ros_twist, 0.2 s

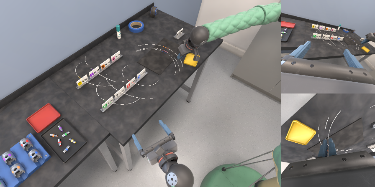R 562 -616 74, 29 -25 -93, 78 63 7, 6. L 690 -96 156, 56 -80 -21, -81 -59 7, 110. Camera 675 193 826, 9 -56 -82, -99 -14 -1

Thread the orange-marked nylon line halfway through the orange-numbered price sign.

right_twist: {linear: {x: -0.048, y: -0.068, z: -0.086}, angular: {x: 0.07, y: 0.18, z: -0.73}}
right_gripper: {position: 0.008}
left_twist: {linear: {x: 0.000, y: 0.000, z: 0.000}, angular: {x: 0.00, y: 0.00, z: 0.00}}
left_gripper: {position: 0.110}
